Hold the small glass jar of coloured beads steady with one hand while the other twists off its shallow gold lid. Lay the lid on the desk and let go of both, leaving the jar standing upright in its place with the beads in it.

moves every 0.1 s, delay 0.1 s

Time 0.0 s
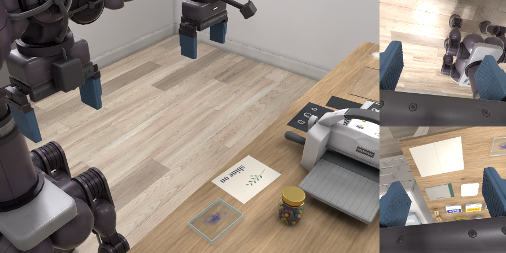C536 R454581369500600499563500578094e397549305 L509596459500600500437500422094e506560544

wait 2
Le504510500
Le505518498
Le506520496
R502501501501501501500 L502501499500502500466
R506503502502504502500 L504501497500506500500e503503497
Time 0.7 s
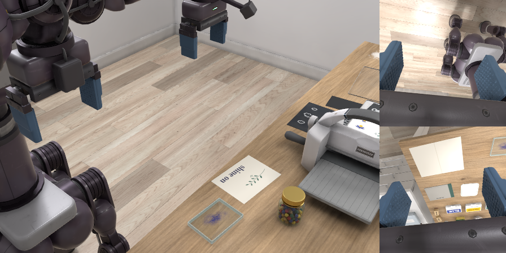C536 R455581369500600499563500578094e397549305 L509596459500600500437500422094e507566544

R513508504504509504500 L510503492500514500500e505497493
R523514507506514507500 L517505486500523500500
R530519509509518509500 L523506482500530500500
R534520511512521509500 L526507480499534500500
R536522512513523509500 L527509478499537499500
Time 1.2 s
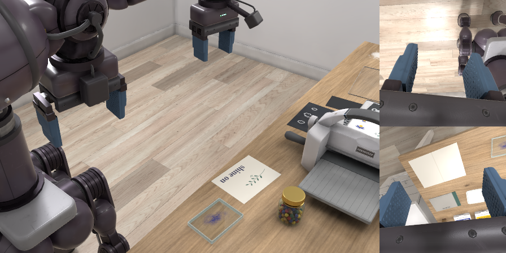C536 R463586372492599509576500565094e404554308 L515598454500600501416500445060e511566539

R542525514516525508500 L530511475500541499500
R547527515518528507500 L533512473500546499500e518521468
R550529515520531506500 L535513471500550500500e515512470
R551530516521531504500 L536513471499550499500e513503472
R552530516521531501500 L535514472499549499500e512499472
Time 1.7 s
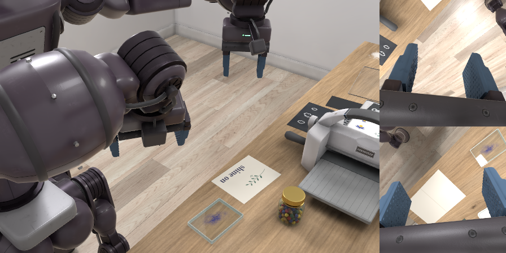C536 R486599379490590543597500523094e416568314 L531604440499600501402499519060e520578524

R552531515521530499500 L535515472500549499500e512501471
R552529513521530496500 L534515472500548499500e511501471
R551529513520530494500 L533515473499548499500e509502471
R551528512519530492500 L534515474499548499500e508505470
R551529512519530490500 L534516474499548499500e507509468
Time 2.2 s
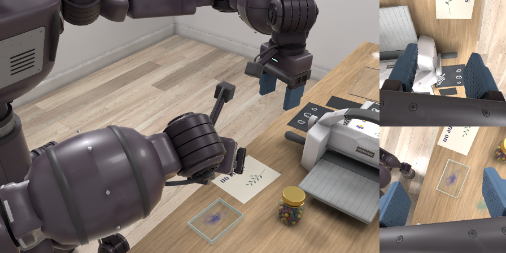C536 R512614386522568570595500470094e422588320 L548612426500600501452499588060e526579508

R550531510518530488500 L533519473499547499500e507504468
R550529509516529486500 L533518473499546499500e506500468
R545525508514528486500 L530515476499544499500e504501468
R539522506511524487500 L526513480499538499500
R531518504508520489500 L521512484499530499500
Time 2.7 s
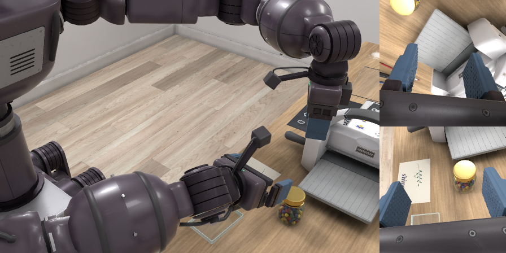C536 R538629392568537563568500427094e425607331 L565621412499600500533500594060e530581491

R521513503505514492500e509507515 L515509489500520499500
R512506501503508494500e506502509 L509505494500512499500
R505502500e503500504
Re501499501
L500501500
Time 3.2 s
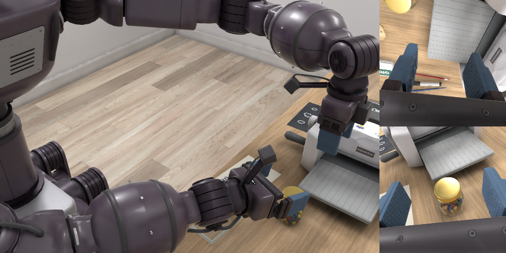C536 R548634393584522550551500414094e429612339 L571624407500600500563500578060e530582483

hold
R501503500 L499501499
R504509502 L496501498500501500500
R508519504 L493504496500502500500
R512527505 L488508493500503500500
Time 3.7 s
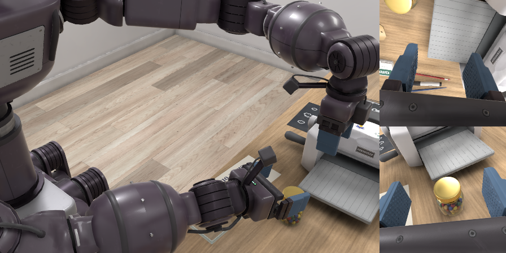C536 R549636393584522550551500414094e429614341 L571625406500600500563500578060e530582483

R512532506 L484512490500504500500
R510531506499501500500 L481514488500505500500
R508526505499501500491 L480516489500506500500
R506518503 L481518490500506500500
R503512502500500500482 L484520491500505500500
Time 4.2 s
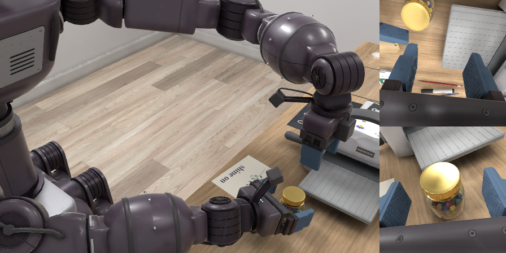C536 R554650396584523550551500414094e430627359 L562631401500600500569500572060e529586482

R502506501 L486521491500504500500
R501503501500500500460 L489518492500504500500
R501501500500501500460 L493512495500503500500
R500500499500500500460 L496507498500502500500
R500500500500500500490 L498504499
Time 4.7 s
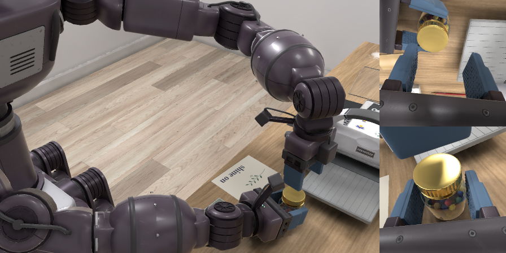C536 R555654397584522550551500414052e431629363 L556640397500600500574500567060e528591480

R500500500500500500490
R500500500500500500490
hold
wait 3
L496509498
L493517495500500500495
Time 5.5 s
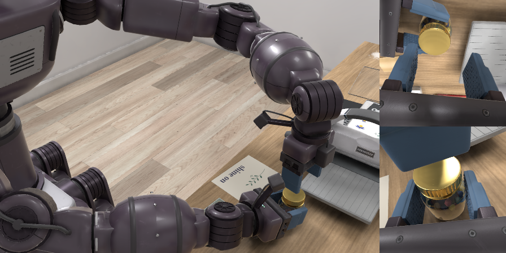C536 R555654397584522550551500414051e431629363 L555641397500600500575500566060e528591480

L493524495
L498521497
L499515499
L500506500
L500501500
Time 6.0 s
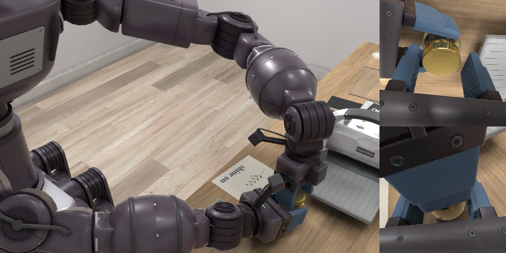C536 R555654397584522550551500414051e431629363 L553651396500600500575500566055e527596478

L500500500500500500460
L500500500500500500460
L501500501500500500460
L501500501500500500490
L501500501500500500490
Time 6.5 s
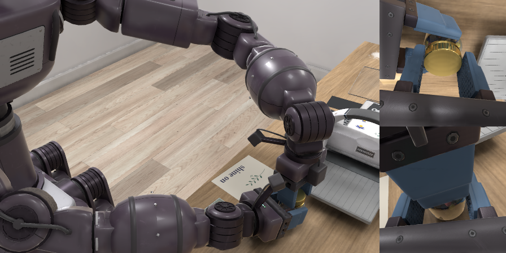C536 R555654397584523550551500414051e431629363 L553651396500600500575500566044e527596478

L501500500500500500490
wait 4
L500500501500491500500e501497501
L500500501500481500500
L501500500500468500500
L501500500500458500500
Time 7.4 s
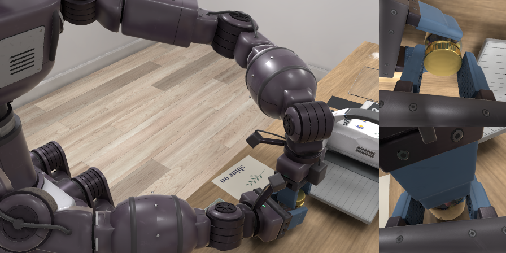C536 R555654397583523551553500415051e431629363 L553650396500600500568500574044e527596478

L501500500500451500500
L501500500500447501500
L501500500499447501500
L500500500499447501500
L500500500499447501500
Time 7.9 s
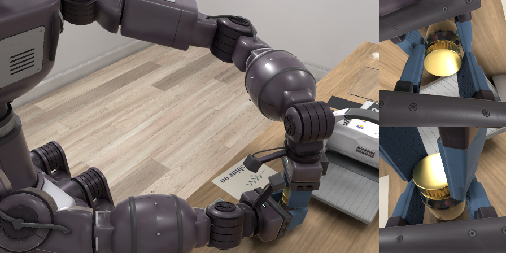C536 R555654397584523550551500414051e431628363 L553650396500600500490500599044e527599478

L500500500499447501500e499504500
L500500500499446500500
L500500500499446500500
L501500500499447500500
L501500500499447501500
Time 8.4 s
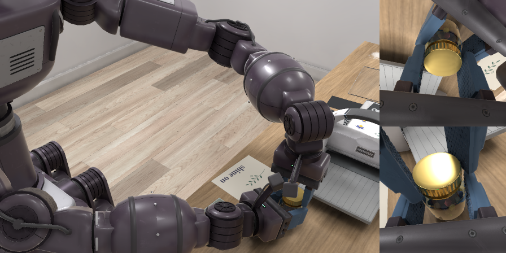C536 R555654397584523550551499414051e431629363 L553650396500600500413500549044e526602478

L501500500499447500500
L501500500500447500500
L501500500500447500500
L501500500499447500500
L501500500499446500500e497507499
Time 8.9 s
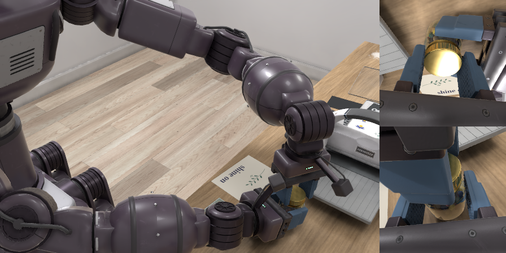C536 R555654397584523550551500414051e431629363 L553650396500600501410500457044e524607477

L501500500499446500500
R499500500 L501500499499447500500
L501500500499449500500
L501500500499457500500
L501500500499468500512
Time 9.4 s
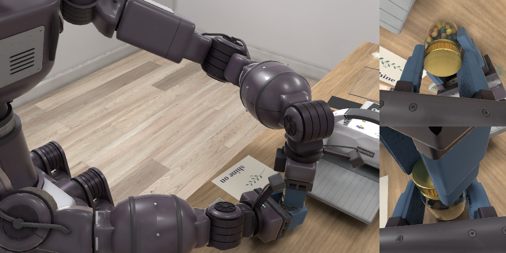C536 R555654397584523550551500414051e431628363 L553650396500600501490501401044e521612475

L501500500499483500500
hold
hold
L500500499500501500500
L500500499500509500500
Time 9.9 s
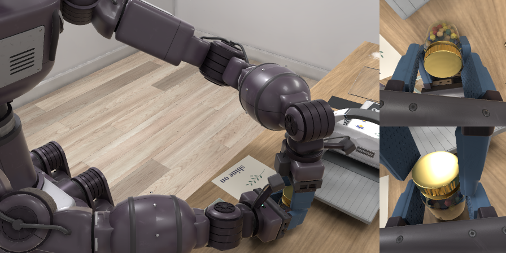C536 R555654397584522550551500414051e431629363 L553650396500600500511500401056e521613475

L500500500500518500500
L500500501500530500500
L500500500500539499500
L500500499500544499500e505489503
L500500500500544500500
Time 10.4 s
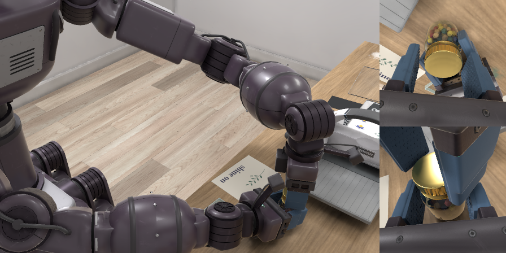C536 R555654397584522550551500414051e431629363 L553650396500600500465500406056e522610476

L500500500500538500500
L499500500500529500500
L500499500500517500500
hold
hold
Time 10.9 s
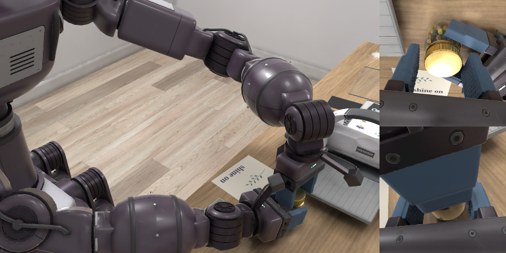C536 R555654397584522550551500414051e431629363 L553650396500600500423500436056e523608477

L500500500500499500460
L500500500500500500460
L500500500500500500460
hold
L501501501500499499460
L501501500500500499490
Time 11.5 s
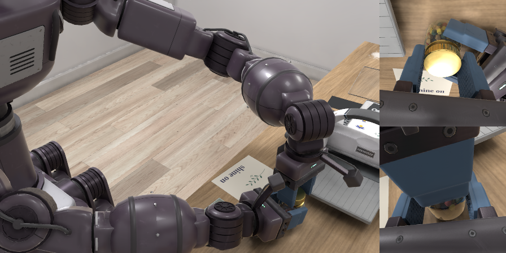C536 R555654397584522550551500414051e431629363 L553650396499600500423499436044e523608477

L501501500501498500490
L501501500501491500490
L500500501500482500500
L500500501500470500500
L500500500500461500500
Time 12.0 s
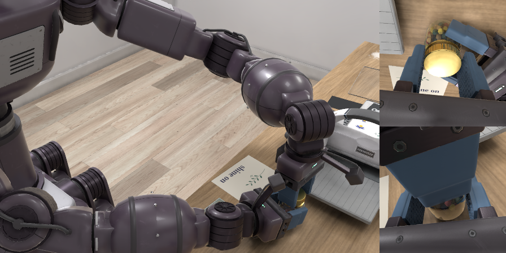C536 R555654397584522550551500414051e431629363 L553650396500600500431500427044e523608477

L500500500500456500500
L500500500500456500500e497506498
L500500500500462501500
L500500500500471501500
L500498500500483500500
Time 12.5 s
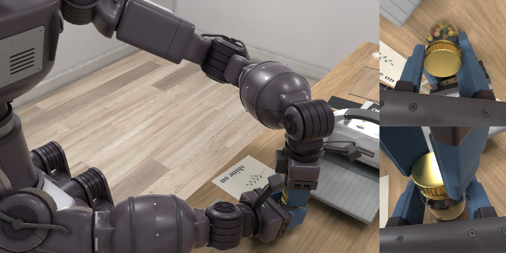C536 R555654397584522550551500414051e431629363 L553650396500600500497500400044e521612476

L500496500
L500494500
L500493500
hold
L500498500
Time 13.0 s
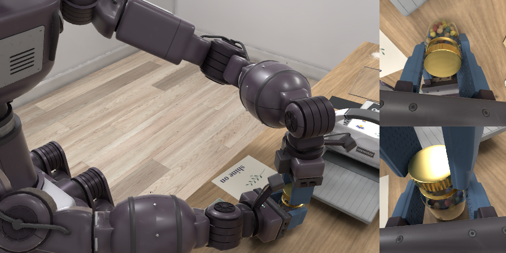C536 R555654397584522550551500414051e431629363 L553648396500600500512500401044e521612475

hold
hold
L505496496
L512493491
L524493481
L534499473
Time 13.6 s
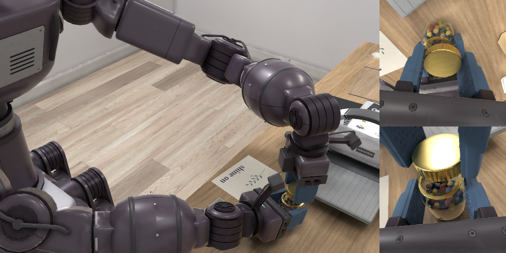C536 R555654397584522550551500414051e431629363 L556645393500600500511500401044e522609469

L536508471
L533517474499500499500
L526528480
L519538485
L511539492
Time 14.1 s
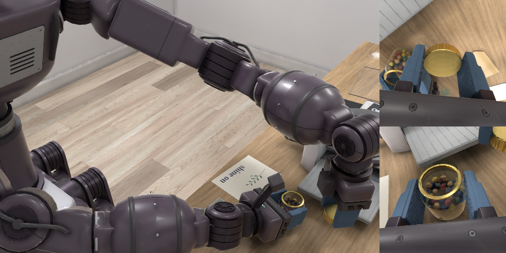C536 R555654397584522550551500414051e431629363 L571652381499600500511500401044e519603450

L506528496
L502517499
R500500500500500500531 L500510500500499499522
L500506500
L500503500500500500500
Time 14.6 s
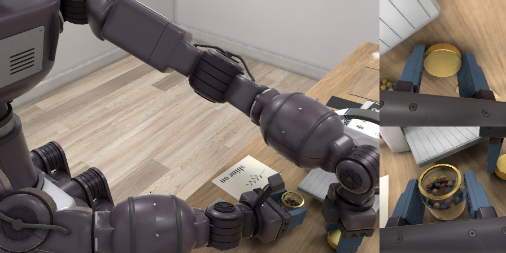C536 R555654397584522550551500414051e431629363 L574665379500600500511500401044e515604440

L500501500
hold
hold
hold
hold
R496497497500500500511 L500494500
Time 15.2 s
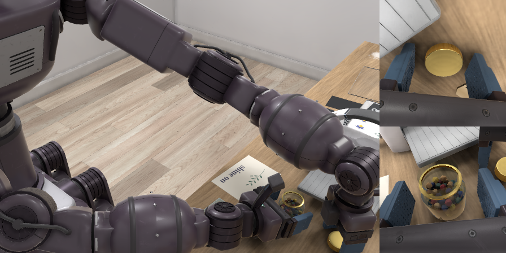C536 R555654397584522550551500414082e431629363 L574666379500600500511500401066e514604440

R491492494 L500486500500500500513
R483483488 L501472499
R476473486 L502460498500500500528
R474464484e487466438 L505451496
R476460487e494446439 L506450495
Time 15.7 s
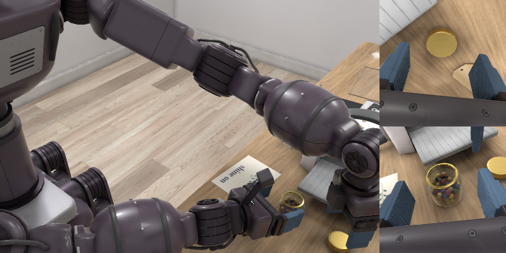C536 R546644391584523549551500414082e425622342 L575650378500600500512500401092e518599443

R481463491e504431451 L507457495
R486471493501499500500e509429467 L507468496
R493482496e507452483 L504482497
R497494498e503480494
Re501497498
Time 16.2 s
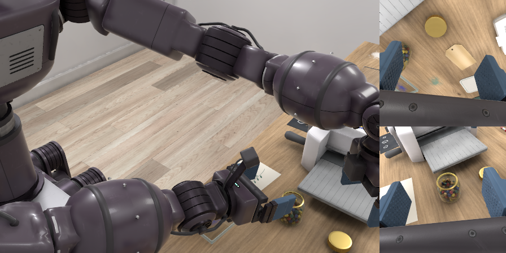C536 R540632388584522550551500414093e427597328 L578636376500600500511500401094e518589439

R501498499e500498499 L501499499
Re500500500
Re500500500
Re500501500
Re500500500
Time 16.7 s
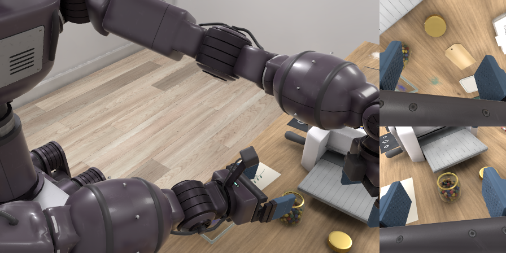C536 R540632388584522550551500414093e427596327 L578636376500600500512500401094e518590439

Re500500501
Re500500501
Re500501500
Re500501500
Re500500500
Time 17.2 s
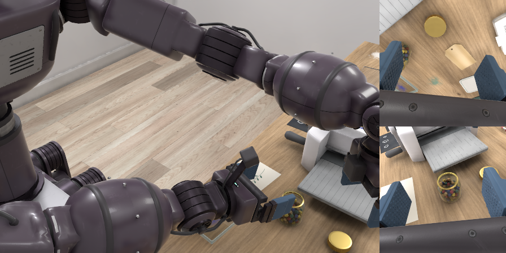C536 R540632388584522550551500414093e427596327 L578636376500600500511500401094e518589439

Re500499500
Re500500500
Re500500500
Re501500500 L501502500
Re500500500 L501501500
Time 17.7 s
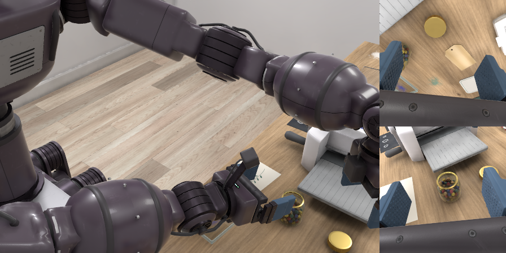C536 R540632388584522550551500414093e427596327 L578636376500600500512500401094e518590439

Re500500500
Re500500500
Re500500500
Re500500500
Re500500500
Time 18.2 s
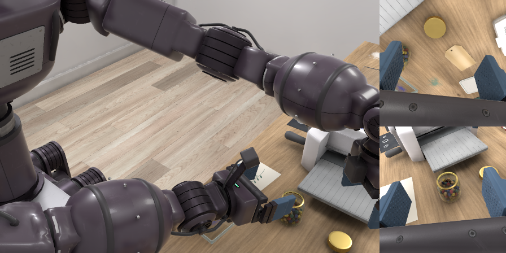C536 R540631388584522550551500414093e427596327 L578636376500600500512500401094e518589438

Re500500500
hold
hold
hold
hold
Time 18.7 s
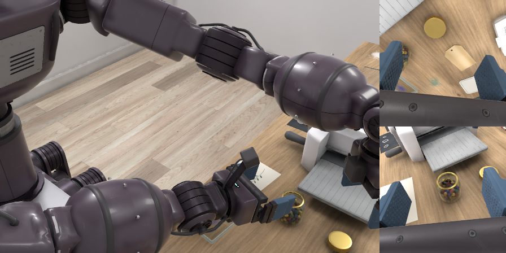C536 R540631388584522550551500414093e427596327 L578636376500600500512500401094e518589438

done
